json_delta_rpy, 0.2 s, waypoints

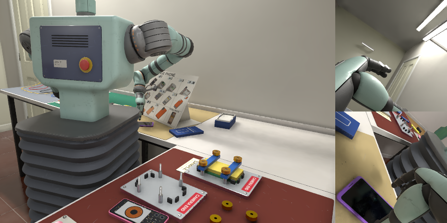R 317 -68 48, -1 0 -100, -96 -27 1, 55, tips 13 -8 104, 13 83 105, 5 37 62. L 487 329 483, 97 21 11, 24 -87 -44, 81, tips 13 10 103, 18 -89 104, 3 -89 105. Base. Camera -729 -521 386, 92 28 -27, 30 -96 2

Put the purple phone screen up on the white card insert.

{"right": {"position": {"x": -1.0, "y": -0.2, "z": -20.3}, "rotation": {"roll": 0.1, "pitch": 0.0, "yaw": 0.0}, "grip": 0.63, "thumb": {"thumb_x": 0.0, "thumb_y": 4.0, "thumb_z": 1.0}, "index": {"index_x": 0.0, "index_y": -3.0, "index_z": 1.0}, "middle": {"middle_x": 0.0, "middle_y": 0.1, "middle_z": -0.2}}, "left": {"position": {"x": 0.1, "y": -0.1, "z": 0.0}, "rotation": {"roll": 0.1, "pitch": 0.0, "yaw": 0.0}}, "base": {"forward": 0.1, "left": -0.1, "turn_left": 0.0}}
